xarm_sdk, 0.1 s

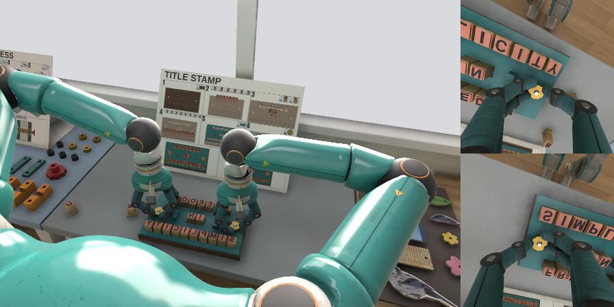R 394 -98 846, 0 -1 -100, -35 94 -1, 13, tips 0 -14 144, 12 14 146, -12 17 146. L 385 101 845, 0 0 -100, -37 93 0, 11, tips 0 16 143, 12 -8 143, -12 -16 145. Base. Camera -77 -196 1451, 76 19 -63, 25 -97 1
right.set_servo_cartesian([394.5, -97.6, 845.9, -179.6, -0.3, -159.7])
right.set_gripper_position(85)
right.move_thumb(0.0, -14.4, 144.1)
right.move_index(11.5, 13.6, 145.5)
right.move_middle(-11.5, 17.0, 145.8)
left.set_servo_cartesian([384.9, 101.3, 844.7, 180.0, 0.3, -158.0])
left.set_gripper_position(73)
left.move_thumb(0.0, 16.0, 142.8)
left.move_index(11.5, -7.6, 142.9)
left.move_middle(-11.5, -16.3, 144.8)
base.move(0.0, 0.0, 0.0)

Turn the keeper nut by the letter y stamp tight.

right.set_servo_cartesian([396.7, -97.1, 844.9, -179.6, -0.3, -165.2])
right.set_gripper_position(0)
right.move_thumb(0.0, 12.1, 129.3)
right.move_index(11.5, -7.8, 135.8)
right.move_middle(-11.5, -4.7, 136.4)
left.set_servo_cartesian([388.5, 101.7, 842.7, 180.0, 0.3, -163.5])
left.set_gripper_position(0)
left.move_thumb(0.0, -7.4, 131.0)
left.move_index(11.5, 2.3, 138.2)
left.move_middle(-11.5, 2.9, 137.3)
base.move(0.2, 0.0, 0.0)
